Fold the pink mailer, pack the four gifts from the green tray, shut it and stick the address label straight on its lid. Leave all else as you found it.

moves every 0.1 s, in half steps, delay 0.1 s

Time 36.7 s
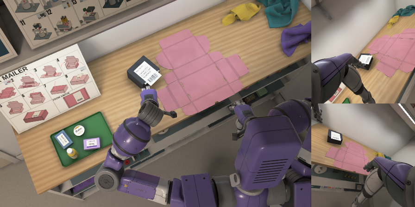C568 R587783347500600500488500599096t515488623i521606624m504606625r487607622e661737349 L503784363500600500512500401096t515512623i521394624m504394625r488393622e465777291

hold
B501499501
B503495504
B506490509
B510485514
B513481518
B516476522
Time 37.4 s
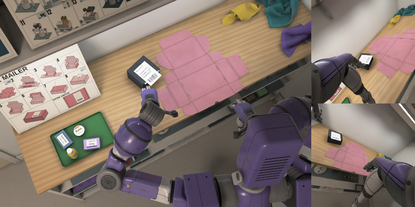C568 R588783351500600500485500599096t515488623i521606624m504606625r487607622e663737356 L504784364500600500515500401096t515512623i521394624m504394625r488393622e469777290

B519472525
B521469528
B522467531
B524465533
B525464534
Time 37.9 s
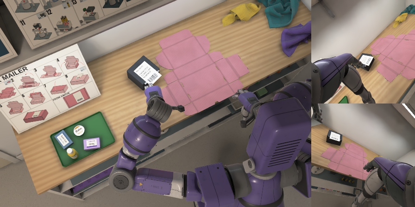C568 R593783363500600500475500597096t515488623i521606624m504606625r487607622e667737377 L508784367500600500525500403096t515512623i521394624m504394625r488393622e482777291

B525464534
B525464534
B525464534
B524465533
B522468530
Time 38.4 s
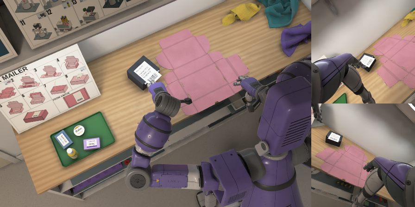C568 R597783379500600500463500593096t515488623i521606624m504606625r487607622e668737402 L512784372500600500537500407096t515512623i521394624m504394625r488393622e496777293

B520471527
B518474524
B515477522
B512481518
B509485513
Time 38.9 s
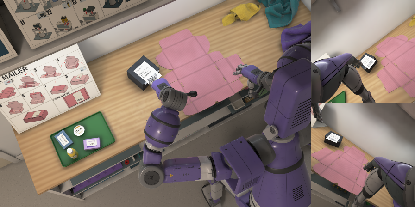C568 R599783391500600500454500589096t515488623i521606624m504606625r487607622e668737419 L515784376500600500546500411096t515512623i521394624m504394625r488393622e505777295

B506491508
B503496504
hold
hold
hold
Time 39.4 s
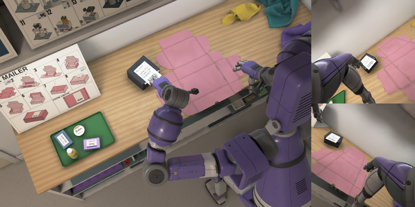C568 R599783393500600500452500588096t515488623i521606624m504606625r487607622e667737422 L515784377500600500548500412096t515512623i521394624m504394625r488393622e507777296

hold
hold
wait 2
R499502498498500501500
R500506494494502500500
R499512486485502500500e503504503
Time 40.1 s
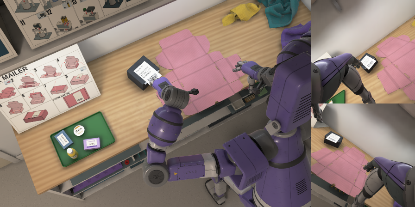C568 R599784393500600499453501588096t515488623i521606624m504606625r487607622e667738422 L515784377500600500548500412096t515512623i521394624m504394625r488393622e507777296

R497518475475504501500e506508504
R499522464464508501500e507512506
R499524453454512503500e510516509
R496522441445516503500e509520512
R492516432434520503500e509526512
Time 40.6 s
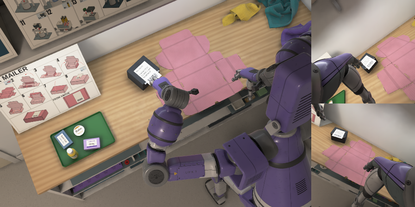C568 R598789382497595468459528587096t515488623i521606624m504606625r487607622e669741424 L515784377500600500548500412096t515512623i521394624m504394625r488393622e507777296

R488504423423528501500e512528513
R485488420415536497500e513528512
R479470420407542494500e516530513
R469450428399550491500e519536514
R460432449393558485500e520538512
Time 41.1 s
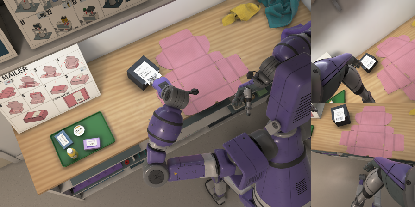C568 R593784359478547414484585550096t515488623i521606624m504606625r487607622e672749427 L515784377500600500548500412096t515512623i521394624m504394625r488393622e507777296

R447416476386564479500e522544513
R433406510379572473500e524546512
R425410549377574467500e521546509
R420424590372576461500e525544507
R421448631367578454500e524548506
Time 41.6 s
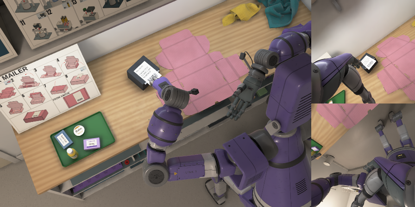C568 R574758361425470441508584447096t515488623i521606624m504606625r487607622e678759430 L515784377500600500548500412096t515512623i521394624m504394625r488393622e507777296

R429484662369578451500e529550503
R446520677368578449500e527546502
R464546678366576450500
R487560656373570458500e522542500
R504560630386566462500e515540500
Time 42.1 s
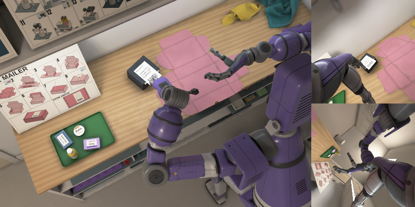C568 R559761408407501536465483408096t515488623i521606624m504606625r487607622e684770430 L515784377500600500548500412096t515512623i521394624m504394625r488393622e507777296

R522554603400558467500e513534499
R538550588416554467500e514530499
R553546580431548467500e516526496
R568548572439544466500e519526494
R577548562447536465500e523520493
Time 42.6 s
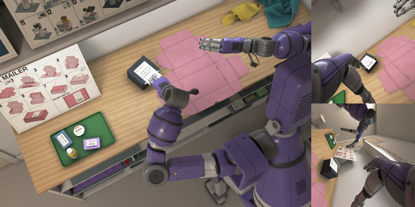C568 R569778435442565549419449470096t515488623i521606624m504606625r487607622e689778430 L515784377500600500548500412096t515512623i521394624m504394625r488393622e507777296

R581544545455526464500e525514492
R581538526458516465500e525516492
R577530508461510468500e517516493
R570524498465504471500e517510493
R565518491471500475500e517506493
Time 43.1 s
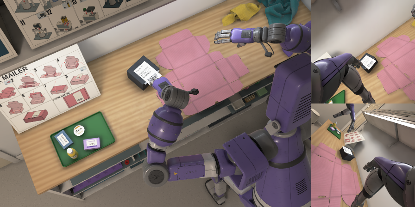C568 R592790442474594524404473503096t515488623i521606624m504606625r487607622e695782428 L515784377500600500548500412096t515512623i521394624m504394625r488393622e507777296

R557512486475496480500e515506494
R548506485478494483500e511506496
R540504486482494488500e511504496
R528502489486496491500e506504498
R519500493491498493500
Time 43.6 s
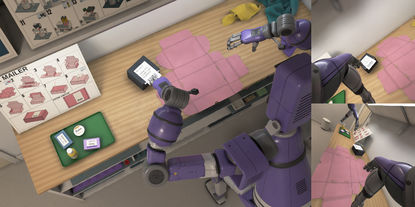C568 R606793437489599503401489503096t515488623i521606624m504606625r487607622e698784426 L515784377500600500548500412096t515512623i521394624m504394625r488393622e507778296

R509500496
hold
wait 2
Rm500499500
Ri498500500m500488501r500493501
Ri496500500m500457488r500467498
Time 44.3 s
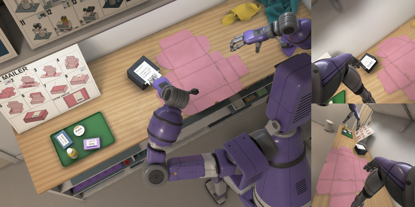C568 R608793436491600501400491503096t515488623i521606624m504606625r487607622e698784426 L515784377500600500548500412096t515512623i521394624m504394625r488393622e507777296

Ri495500500m501442464r502439474
Rm502457455r502446453
Ri498500500m502481466r504471451
Rr501493473
Rm500498493
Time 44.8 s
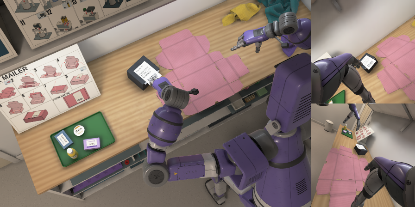C568 R608792436491600501400491503072t515488623i516605624m506545580r490540573e698784426 L515784377500600500548500412096t515512623i521394624m504394625r488393622e507777296

Rm500500495r500500495
Rm500500497
Li498500500m500512501r500507501
Li496500500m500543488r500533498
Li495500500m501558464r501561474
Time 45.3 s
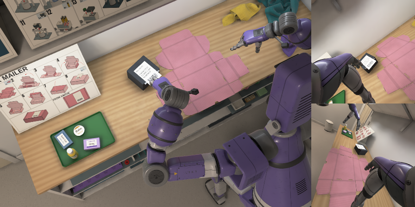C568 R608792436491600501400491503072t515488623i515606624m506544574r490540566e698784426 L515784377500600500548500412096t515512623i520394624m504402626r488398622e507777296

Lm502543455r502554453
Li498500500m502519466r499529452
Lr500507473
Lm500502493r501501489
Lm500501495r501500495
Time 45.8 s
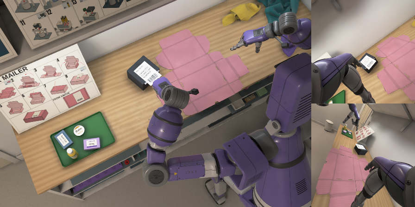C568 R608792436491600501400491503072t515488623i515606624m506544574r490540566e698784426 L515784377500600500548500412072t515512623i515395624m506456578r489460570e507777296

R503512503500492500500t500505501i500496501 L509506507500508500500t500495501i500505501m500500497
R511540511500476500500t500510502i500490502 L526520522500524500500t500490502i500510502
R519574520498458501500t500511501i500489501 L548538539500542500500t500488501i500512501
R526602528498442501500t500511499i500487496 L569554554500558500500t500489499i500513495
R527622526500440500500t500510494i500489491 L579562563500568500500t500490494i500511491
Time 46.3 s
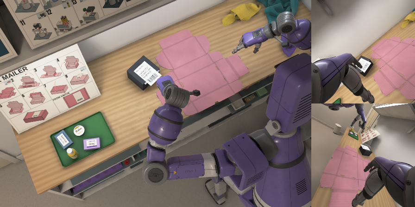C568 R610804439491600498402491480055t515499625i515594625m506544574r490540566e699791424 L522790383500600500527500404054t515501625i515407625m506456574r490460566e506781300

R520630518500454500500t500511488i500488484 L582566564500572500500t500489488i500512484
R511618511500472500500t501512484i500493490 L582564564501572497500t501489484i500504492
R504598505t500505491i500496493 L584566565501572497500t500495491i500503493
R501564502t499502496i499500500e503516492 L582564564500570500500t500498496i500500499e519542585
R500530500502500499500t499504499i500496499m500500499r500500499 L582564564500572500500t499496500i500505499m500500499r500500499e526538591
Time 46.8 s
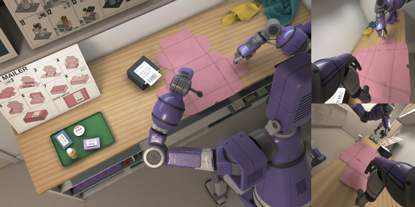C568 R614834443492600495413490452032t516514610i516579610m506544575r490540566e698802422 L545807400500600500461500408033t516486610i516420610m506456574r490460566e509793321

Rt500501498i501499497m500500499r501500500 L577572562502568499500t499499499i500501498m500500499
Rt500502500i500498499 L563588550502554499500t499498500i500503499
Rt501508498i501492497m500500498r500500498 L544594534502538499500t500492499i501508498m500500498r500500498
Rt500500498i500501499m500500501r499500500 L519584514500518500500t501500498i500500499m500500501r500500501
Rm500500501 L503564503m500500501
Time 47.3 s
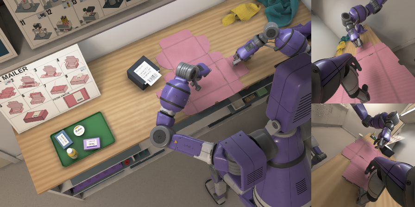C568 R614836443492600496413491452023t516520608i517573608m506544573r490540565e699802422 L561829414500600500422500438024t515480609i516427608m506456573r490459565e517805335

L499540498
Rt500498500 L499524498
L497520499501500502500
L497518499500500504500
R500502500 L497522499i500499500
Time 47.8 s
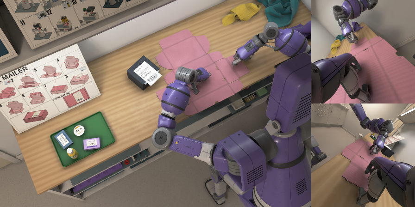C568 R614835443492600496413491452030t516516607i516578607m506544574r489540566e699802422 L561837414499600500422500438029t516484607i516423607m506456574r490460567e517808334

L497524499496500501500
hold
L497524499
Lt499501500i499500502
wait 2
Li499500503
R497500503 Lt499502501
hold
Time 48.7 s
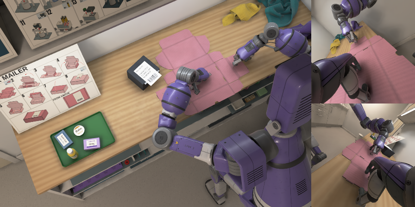C568 R614836443492600496412491452030t516516607i516578607m506544574r489540566e699802422 L561838414498600500422498438029t516484607i516422606m506456574r490460567e517808334

R497502503 Li499499503
hold
Lt499501500
R499502503
R498510501 Li499498503
R497520497 L495526498i499497503
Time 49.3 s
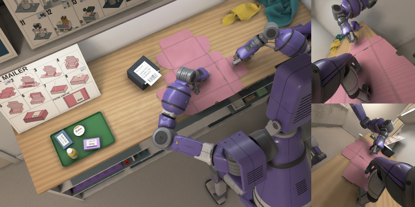C568 R614836443492600496412491452030t516516607i516578607m506544574r489540566e699802422 L561837414499600500422499438029t516484607i516423607m506456574r490460567e517808334

R497516497 L495526498496500501500
R496506500
R490504497499500498500 L497526499
R483502494 L500526500i499497504
R483502494
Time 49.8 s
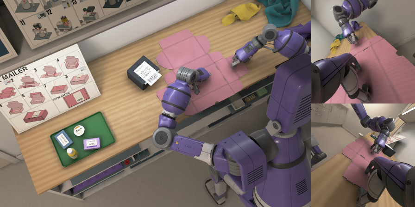C568 R613838441493600496412492453030t516516607i516578607m506544574r489540566e697803422 L561837414498600500422499438029t516484607i516423607m506456574r490460567e517808334

R488502496 L500526500i499496504
hold
Rt500503499 Li499494504
R492496497
R492486497t500504499 Lt499499500i499493504
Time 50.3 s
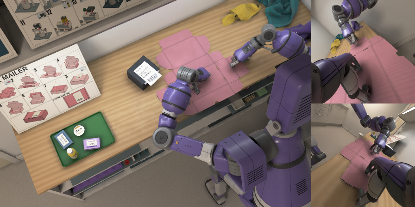C568 R612837441493600496412492453032t516513608i516578607m506544574r489540566e697803422 L561837414498600500422498438030t516485607i516424607m506456574r490460567e518808334

R490476496 Lt498499500
R487470494t500505498
R485476495t500506497 Li498492504
R487486494
R503510503t499507496 L497526499i498491504
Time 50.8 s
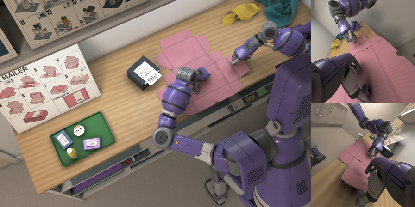C568 R611831441493600496412492453032t516514608i516578607m506544574r489540566e696801423 L561837414498600500422499438029t516484607i516424607m506456574r490460567e518808334

R520532512 L495526498
R517538510 Lt498499500i498491504
R504530505
R496516501t500497501 Lt499500500
R491504499t500495502 Li499491504
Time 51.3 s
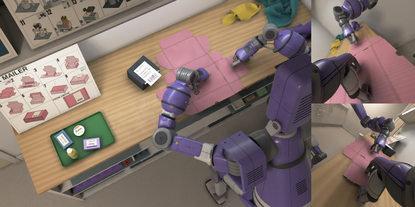C568 R614838442493600496412492452026t516520605i516578607m506544574r489540566e698803421 L561837414499600500422499438029t516483607i516422607m506456574r490460567e517808334

R488500496 L497526499t499501500i498491504
R485500495 L500526500
R488502496t500499500 L501526502
R490502497t500501500 L503526501
R490494497 Lt499501500
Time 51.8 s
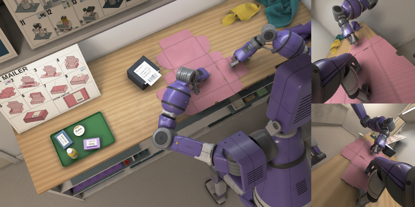C568 R612837441493600496412492453033t516513608i516578607m506544574r489540566e697804422 L561837414499600500422499438029t515484607i516423607m506456574r490460567e517808334

R490482497t500503499
R487472494t500504498e495484509
R482466492t500505497 Li498489505
R477466490t500506497 L500526500t500501500
R473470485t499507497
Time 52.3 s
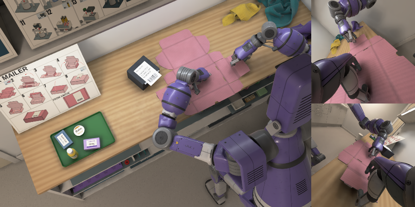C568 R610830441493600497412492453034t517512608i516578607m506544574r489540566e696800424 L561837414498600500422499438029t516484607i516424607m506456574r490460567e517808334

R467478483t499508496 Li498488505
R467484483
R484496493t499507497 L497526499i498487505
R507508506 L495526498
R512510508
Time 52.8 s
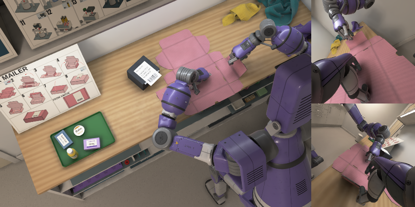C568 R607825438493600497412492452025t516521605i516578607m506544574r489540566e693799425 L561837414499600500422499438029t516483607i516422607m506456574r490460567e517808334

Rt500499500 Li498488505
Rt500496501
Rt500495502
R500502504
Lt500503501i497488505
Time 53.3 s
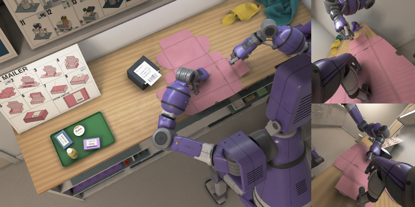C568 R608825439493600496412492453029t516517607i516578607m506544574r489540566e694799425 L561837414499600500422500438028t516483607i516422607m506456574r490460567e517808334

R501492504
R507472506
R495466526500508500500 Lt500504500
R464480562500526500500
R440496587500540500500 L497518499
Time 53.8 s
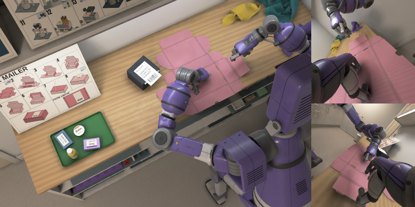C568 R606820445492600496409492460030t516516607i516578607m506544574r489540566e690797426 L561837413499600500421500438029t516483607i516422607m506456574r490460567e517808334

R431498597500546500500e438486518 L497498499t500504500
R430498599500548500500e436480517 L483478494496500501500
R432498598502548499500 L452466483500504500500t500499499
R438498587503544501500 L421466469503508497500i501505498
R448496568503536501500 L403482461502510495500t500498500i502510496
